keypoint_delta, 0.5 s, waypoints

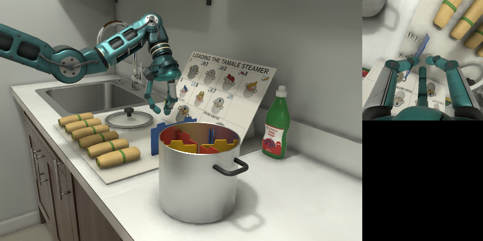R -46 300 905, 0 100 0, -58 0 82, 17, tips 0 -17 152, 14 8 152, -14 8 152. Camera 449, 1 35 94, 100 -2 0

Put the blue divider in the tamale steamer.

R505550497498501503503501496t500499500i500500500m500500500
